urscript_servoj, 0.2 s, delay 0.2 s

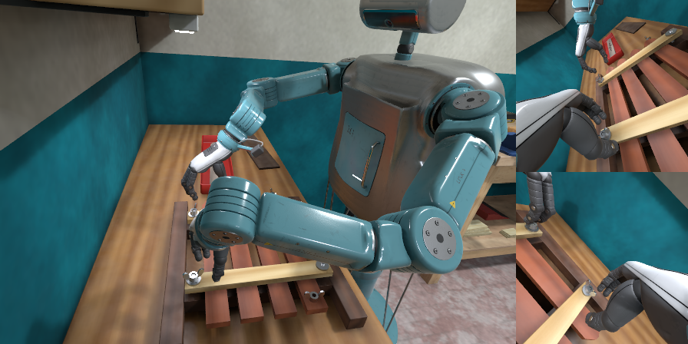R joints 84 8 -85 83 40 -78 72, 573 32 116, 1 0 -100, 99 10 1, 43, tips 15 18 124, 21 76 125, 4 76 125. L joints 62 35 -32 67 80 -87 -58, 583 271 114, 0 1 -100, -31 95 0, 43, tips 15 -18 124, 21 -76 125, 4 -76 125. Torso joints 283. Base. Camera 614 654 520, -24 -85 -47, -97 23 8
servoj([1.4692, 0.1405, -1.4791, 1.4493, 0.7051, -1.3642, 1.2526]) # right
rq_move(140) # right
set_thumb([0.015, 0.018, 0.124]) # right
set_index([0.021, 0.076, 0.125]) # right
set_middle([0.004, 0.076, 0.125]) # right
servoj([1.0836, 0.6130, -0.5523, 1.1721, 1.3905, -1.5195, -1.0144]) # left
rq_move(140) # left
set_thumb([0.015, -0.018, 0.124]) # left
set_index([0.021, -0.076, 0.125]) # left
set_middle([0.004, -0.076, 0.125]) # left
set_torso([0.283])
set_base([0.000, 0.000, 0.0000])

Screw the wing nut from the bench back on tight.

servoj([1.4311, 0.4601, -1.5116, 1.9778, 0.6833, -1.4417, 1.3384]) # right
rq_move(138) # right
set_middle([0.004, 0.077, 0.125]) # right
servoj([0.8749, 0.8114, -0.4567, 1.4932, 1.5590, -1.6147, -1.0846]) # left
rq_move(139) # left
set_index([0.021, -0.077, 0.125]) # left
set_base([0.000, 0.000, -0.0003])
